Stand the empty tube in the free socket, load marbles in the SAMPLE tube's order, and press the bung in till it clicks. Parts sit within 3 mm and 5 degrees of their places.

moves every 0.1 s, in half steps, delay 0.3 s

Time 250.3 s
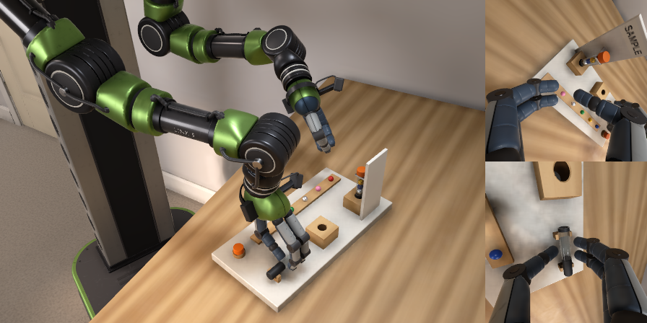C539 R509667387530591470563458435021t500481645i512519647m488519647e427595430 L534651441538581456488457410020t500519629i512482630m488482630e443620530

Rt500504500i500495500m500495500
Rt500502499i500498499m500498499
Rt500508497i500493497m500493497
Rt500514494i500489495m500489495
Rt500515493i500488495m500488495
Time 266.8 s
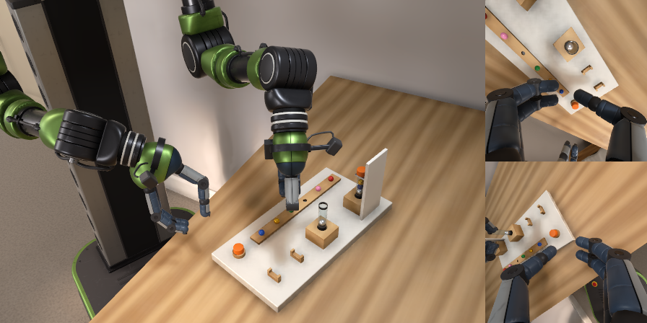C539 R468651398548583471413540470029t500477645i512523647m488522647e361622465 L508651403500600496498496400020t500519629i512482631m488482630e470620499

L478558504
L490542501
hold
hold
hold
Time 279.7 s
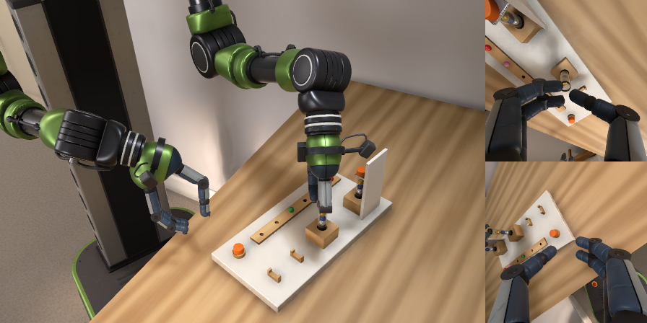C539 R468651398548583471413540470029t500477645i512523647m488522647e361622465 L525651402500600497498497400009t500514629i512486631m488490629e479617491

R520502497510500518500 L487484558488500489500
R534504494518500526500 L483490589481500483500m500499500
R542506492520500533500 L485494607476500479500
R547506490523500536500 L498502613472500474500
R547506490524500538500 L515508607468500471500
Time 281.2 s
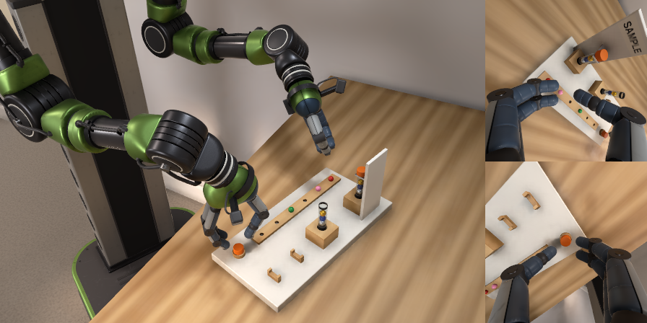C539 R488661395500600500403500476029t500477645i512523647m488522647e399615438 L534651440536583457489458410020t500519630i512482631m488482630e445621529

hold
hold
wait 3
L497500499
hold
hold
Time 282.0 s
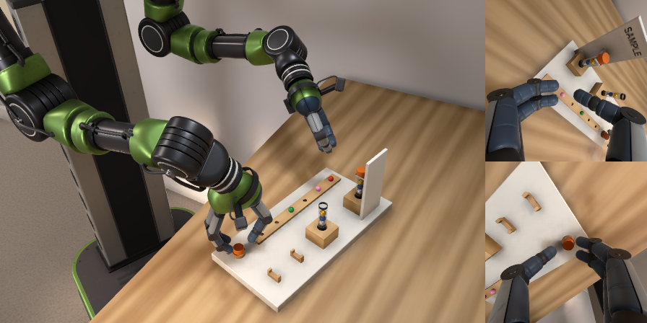C539 R488663394500600500403500476029t500477645i512523647m488522647e400614438 L534651441538581456488457411020t500519630i512482631m488482630e444620530

hold
R497508503
R497518503
R497526503
R496526501
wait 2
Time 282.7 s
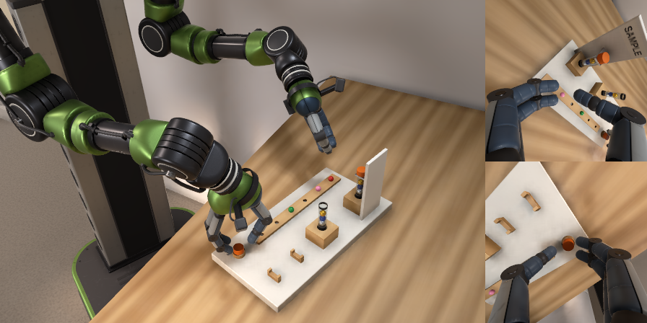C539 R488664394500600500403500476029t500477645i512523647m488522647e399615438 L534652441538581456488457411020t500519630i512482631m488482630e444620530

R498502501
R498500501500498500500
hold
hold
hold
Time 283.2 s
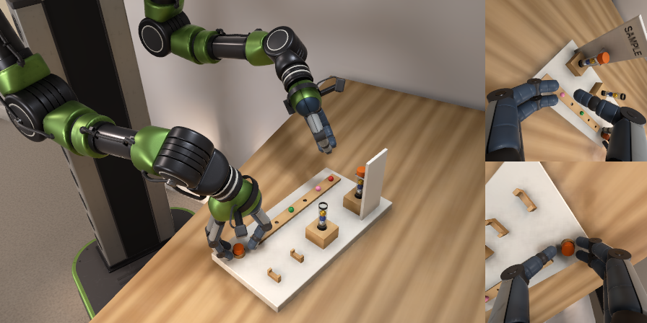C539 R488667394500600500403500476029t500477645i512523647m488522647e399615438 L534652441538581456488457411020t500519630i512482631m488482630e444620530

Rt500504500i500494500m500495500
hold
Rt500504500i500494500m500495500
Rt500504501i500494500m500495500
Rt500504501i500494500m500495500
Rt500505500i500494500m500495500
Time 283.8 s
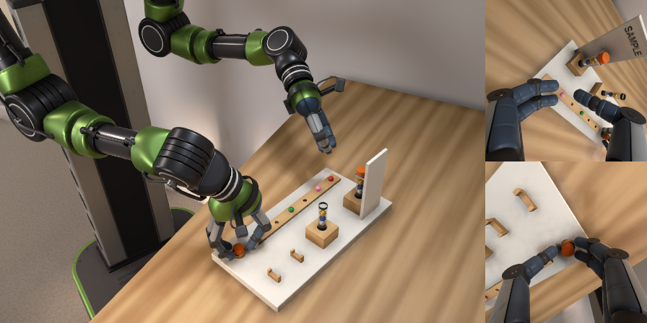C539 R488668394500600500403500475022t500479645i512519647m488519647e399615438 L534652441538581456488457411020t500519630i512482631m488482630e444620530

Rt500506500i500499500m500495500
Rt500502499i500497499m500499499
Rt500506497i500493497m500495498
Rt500507497i500491497m500494497
Rt500508497i500491497m500492497
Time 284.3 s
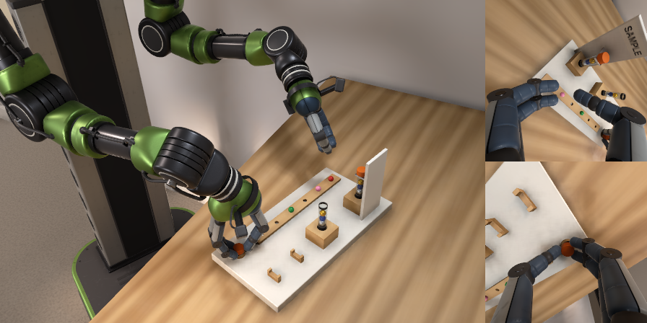C539 R488667394500600500403500475012t500485646i512514648m488514647e399615438 L534652441538581456488457411020t500519630i512482631m488482630e444620530

Rt500508497i500490497
Rt500509497i500490496m500491497
Rt500510496i500489496
Rm500490497
Rt500511495i500488495m500490496
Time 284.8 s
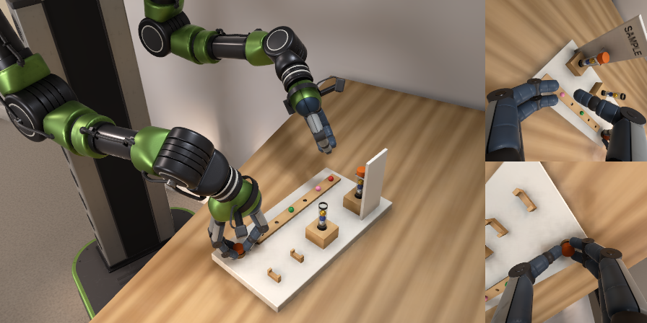C539 R488667394500600500403500475010t500486645i512513647m488513646e399615438 L534652441538581456488457411020t500519630i512482631m488482630e444620530

R499496503t500512495i500487495m500489496
R501484502m500488495
R503466501
R517452505t500514494i500485494m500487495
R532444508499500503500
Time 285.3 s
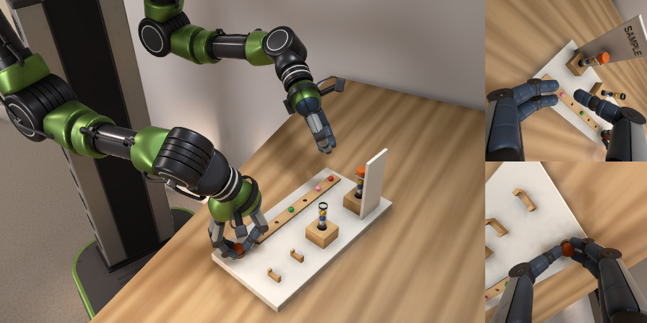C539 R488667394500600500403500475009t500487645i512513647m488513647e399615438 L534652441538581456488457411020t500519630i512482631m488482630e444620530

R560438513499500504500t500511496i500488495m500490496
R584430517498500507500
R601424521498500507500
R608422523498500507500
R611430524
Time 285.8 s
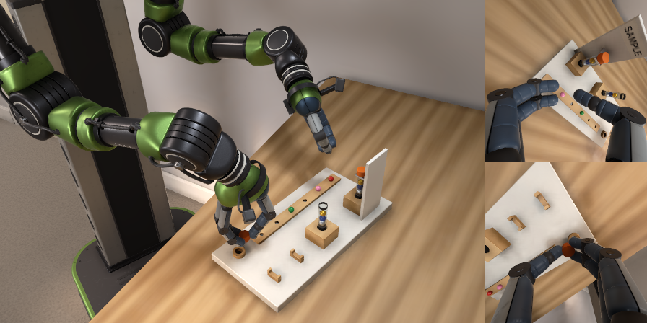C539 R495657396498600500403498475009t500487645i512513647m488512646e407611436 L534652441538581456488457411020t500519630i512482631m488482630e444620530

R608444523499500504500
R599464522
R585482519t500513494i500487494m500488495
R558502513t500515494i500485494m500487495
R532514508t500517492i500484493m500486494
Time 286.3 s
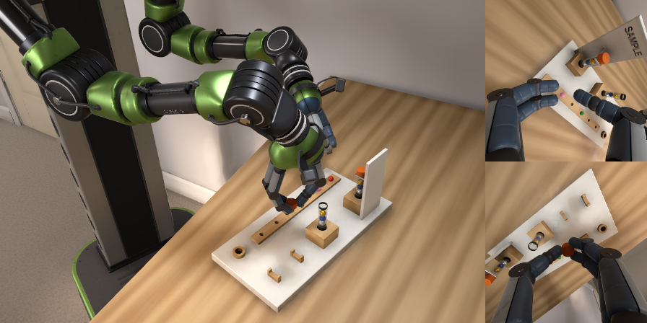C539 R515645400494600499403494476009t500487645i512512647m488512646e424599433 L534652441538581456488457411020t500519630i512482631m488482630e444620530

R510514505
R501508502t500512495i500488495m500490496
Rt500511496
hold
hold
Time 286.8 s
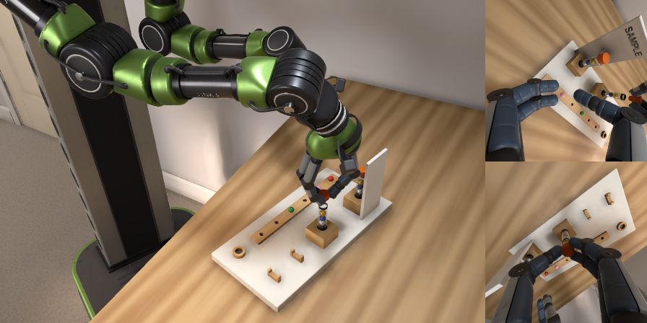C539 R527645403493600499403493476008t500487645i512512647m488512646e434589432 L535652441538581456488457411020t500519630i512482631m488482630e444620530

hold
hold
R496498499
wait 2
R496504499500502500500
R495510498501502502500
R495514498
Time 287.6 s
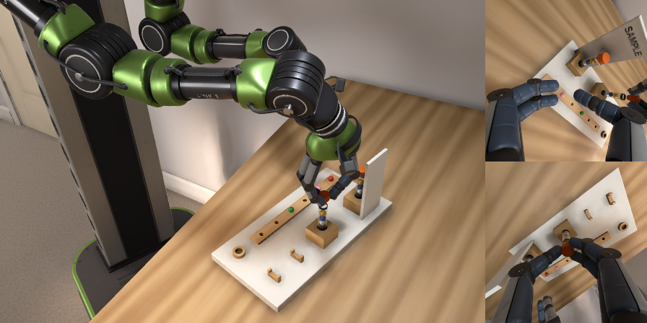C539 R527645402493600499403493475009t500486645i512512647m488512646e434590432 L534652441538581456488457411020t500519630i512482631m488482630e444620530

R496514499
R494516502
R492518503
R492522503t500514495i500487495m500489496
R492526503t500515493i500486494m500488495 L498498501
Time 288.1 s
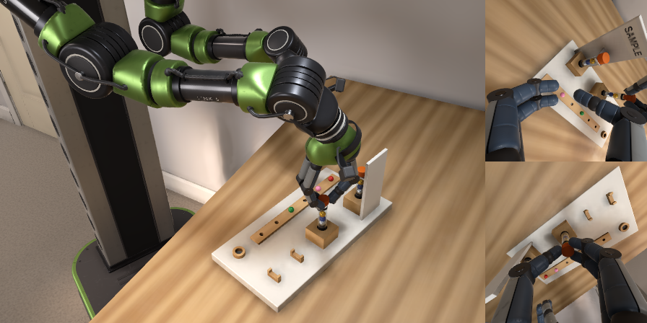C539 R527647402493600499403493476009t500486645i512512647m488512646e434589432 L534652441538581456488457411020t500519630i512482631m488482630e444620530

Rt500517492i500485493m500487494
Ri500485494m500487495
R496506499t500516493
R496502499i500484494
R496500499
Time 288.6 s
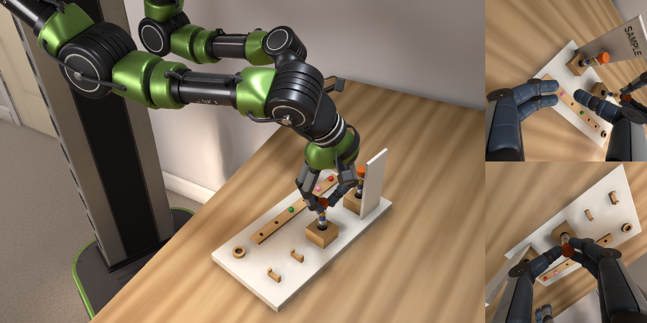C539 R527649402493600499403493476008t500487644i512512646m488512646e434589432 L534652441538581456488457411020t500519630i512482631m488482630e444620530

hold
hold
R496500501t500512495i500488495m500489496
Rt500504499i500496499m500496499
R496498501t500499500i500501500m500501500
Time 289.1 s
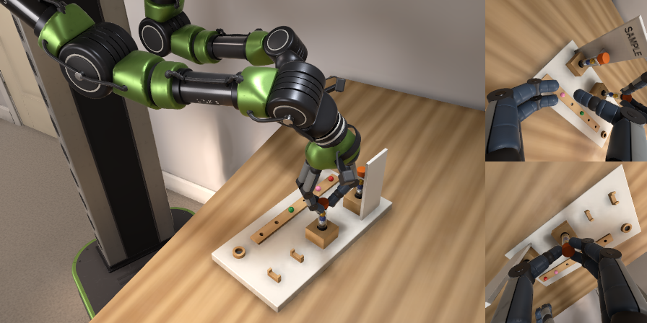C539 R527649402493600499403493476008t500487644i512513647m488512646e434589432 L534652441538581456488457411020t500519630i512482631m488482630e444620530

Rt500498500i500502500m500502500
R496496501t500497500i500503500m500503500
R496494501t500496500i500504500m500504500
R496480501t500487500i500514499m500514500
R492466501499500496500t500480500i500520499m500520500
R475460502496500489500t500481501i500519500m500519500
R456464503490500478500
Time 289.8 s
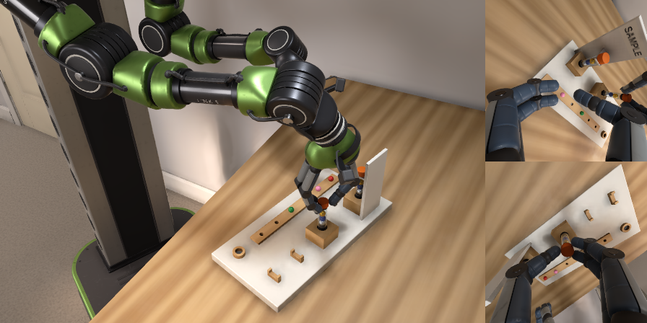C539 R527648402492600499403492476018t500482645i512517647m488516646e434589432 L534652441538581456488457411020t500519630i512482631m488482630e444620530

R436474504487500469500t500495500m500506500
R423480504485500463500
R417484504485498459500
R415486505483498457500
R415488505483498457500
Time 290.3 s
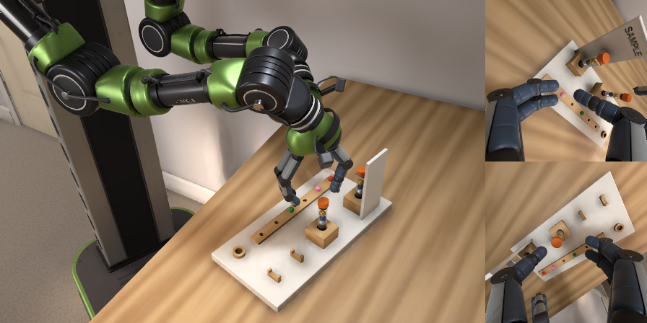C539 R519641402508599493403506476059t500461645i512537647m488537647e419604436 L534652441538581456488457411020t500519630i512482631m488482630e444620530

R417488504483500457500
R423488504484500461500
R431490503487500464500
R448492504490500472500
R464494500493500481500
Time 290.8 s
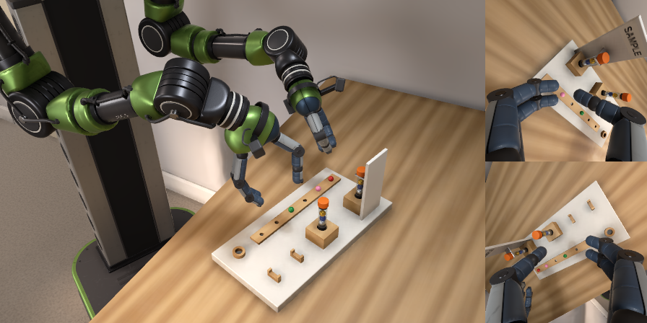C539 R504639403535592483408530473059t500461645i512538647m488538647e397617444 L534652441538581456488457411020t500519630i512482631m488482630e444620530

R481496500
hold
R496500501499500498500
hold
hold
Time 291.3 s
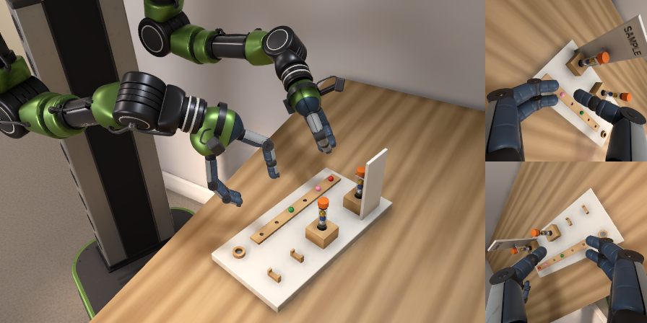C539 R496637403549584478414543471059t500461645i512538647m488538647e381621451 L534652441538581456488457411020t500519630i512482631m488482630e444620530

hold
hold
hold
hold
hold
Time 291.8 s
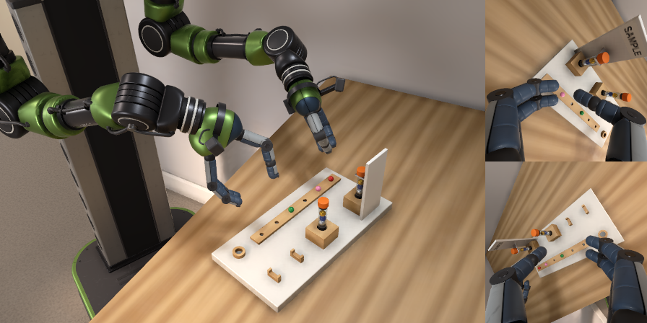C539 R496637403550584478414543471059t500461645i512538647m488538647e381621452 L534652441538581456488457411020t500519630i512482631m488482630e444620530

hold
hold
hold
hold
hold
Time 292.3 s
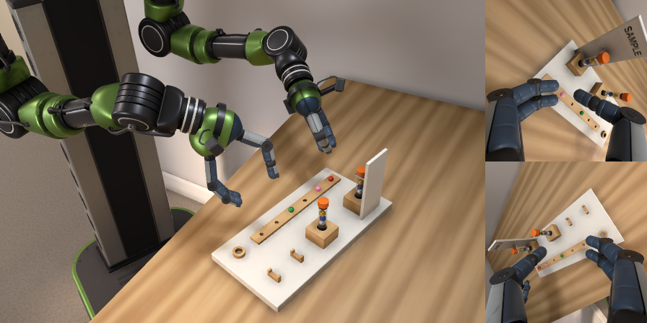C539 R496638403550584478414543471059t500461645i512538647m488538647e381621452 L534652441538581456488457411020t500519630i512482631m488482630e444620530

done
